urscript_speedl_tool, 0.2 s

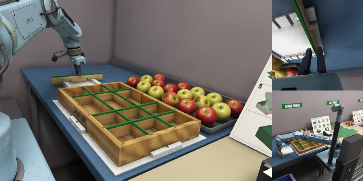R -268 243 992, 14 98 10, -59 0 81, 16. Base. Camera 299, 2 30 95, 100 -8 0

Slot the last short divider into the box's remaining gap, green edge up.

speedl(in_tool([0.010, -0.016, 0.047, 0.00, 0.00, 0.00]), a=5)
rq_move(198)
set_base([0.000, 0.000, 0.00])
